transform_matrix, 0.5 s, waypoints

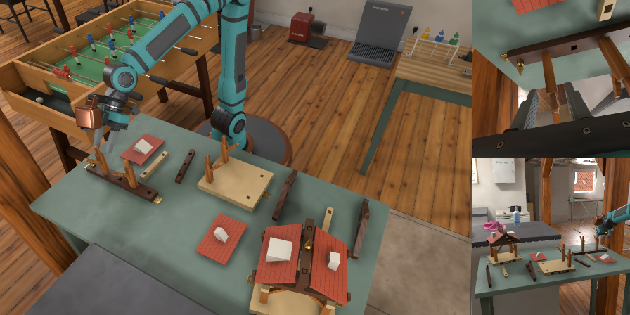R 670 76 120, 61 20 -77, -30 95 0, 42. Camera 879 903 825, -49 -50 -71, -72 70 0
matrix: -0.733 -0.303 0.609 0.670 -0.231 0.953 0.197 0.076 -0.640 0.004 -0.769 0.120; gripper: 0.042

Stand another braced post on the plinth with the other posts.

matrix: -0.734 -0.304 0.608 0.696 -0.231 0.953 0.197 0.085 -0.639 0.004 -0.769 0.088
